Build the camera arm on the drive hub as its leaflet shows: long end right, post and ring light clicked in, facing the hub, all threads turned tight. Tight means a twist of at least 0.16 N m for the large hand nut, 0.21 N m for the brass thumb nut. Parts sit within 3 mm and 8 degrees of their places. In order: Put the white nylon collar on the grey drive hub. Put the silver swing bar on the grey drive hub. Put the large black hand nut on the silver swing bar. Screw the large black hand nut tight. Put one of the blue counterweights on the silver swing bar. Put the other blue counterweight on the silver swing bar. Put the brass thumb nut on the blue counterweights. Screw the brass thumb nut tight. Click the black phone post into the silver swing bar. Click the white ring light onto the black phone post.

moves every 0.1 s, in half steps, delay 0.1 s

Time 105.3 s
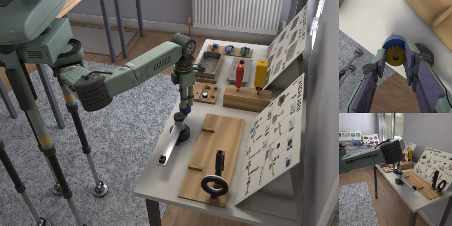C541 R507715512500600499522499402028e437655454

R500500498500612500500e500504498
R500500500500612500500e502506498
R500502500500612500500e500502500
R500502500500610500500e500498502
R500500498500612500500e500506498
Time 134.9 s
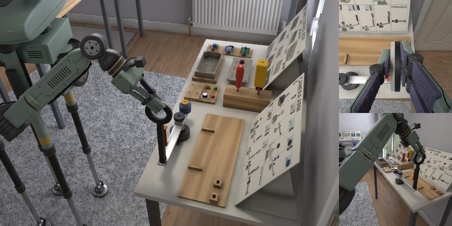C541 R487663446569569476469498405013e373672442

hold
R498494498
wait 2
R496500494500500498500
R494506490502500498500
R496506492502500498500
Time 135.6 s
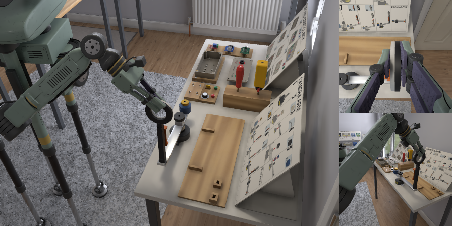C541 R486663445569569477469499405013e372674442

R498504496500500500518
hold
hold
hold
hold
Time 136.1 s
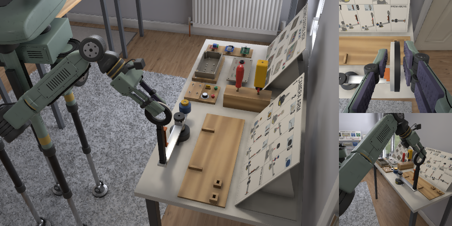C541 R486664445569569477469500405031e372674442

hold
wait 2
R486488505500500496539
R470474509498500494500
R453460514496500492500
R445452517496500490500
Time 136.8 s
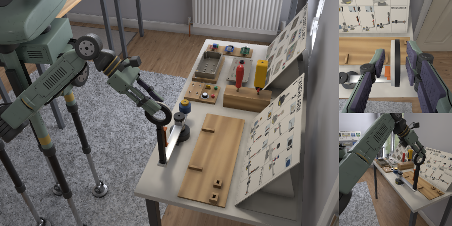C541 R482660446571566476469499405040e367674444

R441448519497500488500
R443448519497500488500
R453458516498498492500
R465470510498498494500
R484484505
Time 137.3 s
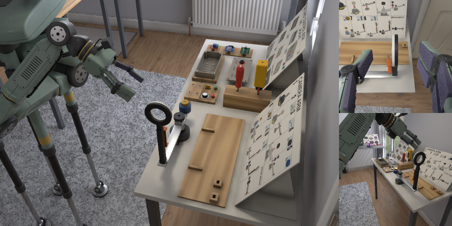C541 R467647451577558475469500405070e358675447

hold
R500500500
hold
hold
hold
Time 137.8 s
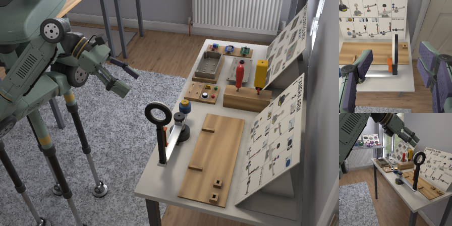C541 R466646451578557475469500405070e357675447

hold
hold
hold
hold
hold
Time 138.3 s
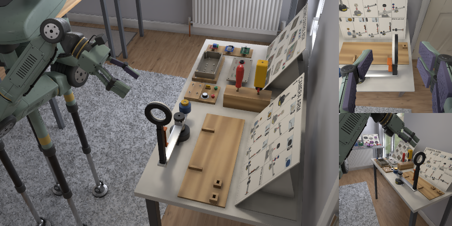C541 R466646451578557475469500405070e357675447

done
